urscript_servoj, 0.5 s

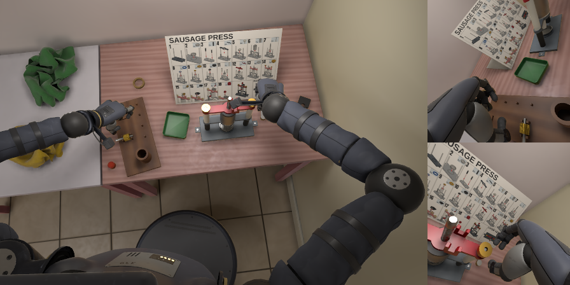R joints 96 43 -120 97 52 -44 71, 610 -211 981, 0 0 -100, 100 8 0, 28, tips 16 25 124, 23 69 125, 6 67 125, -10 40 66, -22 39 60. L joints 66 62 -99 107 44 -33 39, 499 238 893, 0 0 -100, -88 48 0, 21, tips 17 -22 107, 17 -71 108, 7 -44 74, -10 -40 66, -22 -39 59. Torso joints 797. Base. Camera 208 -124 1869, 26 4 -96, 15 -99 0
servoj([1.6774, 0.7515, -2.1018, 1.6846, 0.9141, -0.7640, 1.2452]) # right
rq_move(181) # right
set_thumb([0.016, 0.025, 0.124]) # right
set_index([0.023, 0.069, 0.125]) # right
set_middle([0.006, 0.067, 0.125]) # right
set_ring([-0.010, 0.040, 0.066]) # right
set_little([-0.022, 0.039, 0.060]) # right
servoj([1.1435, 1.0831, -1.7197, 1.8705, 0.7697, -0.5740, 0.6798]) # left
rq_move(200) # left
set_thumb([0.017, -0.022, 0.107]) # left
set_index([0.017, -0.071, 0.108]) # left
set_middle([0.007, -0.044, 0.074]) # left
set_ring([-0.010, -0.040, 0.066]) # left
set_little([-0.022, -0.039, 0.059]) # left
set_torso([0.797])
set_base([0.000, 0.000, 0.0000])

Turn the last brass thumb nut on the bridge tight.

servoj([1.6585, 0.6531, -2.0758, 1.7138, 0.8672, -0.8502, 1.3671]) # right
rq_move(179) # right
set_thumb([0.018, 0.026, 0.124]) # right
set_index([0.024, 0.069, 0.125]) # right
set_middle([0.006, 0.069, 0.125]) # right
set_little([-0.021, 0.039, 0.060]) # right
servoj([1.1423, 1.0867, -1.7211, 1.8685, 0.7725, -0.5687, 0.6753]) # left
rq_move(201) # left
set_little([-0.021, -0.040, 0.059]) # left
set_base([0.000, 0.000, -0.0001])
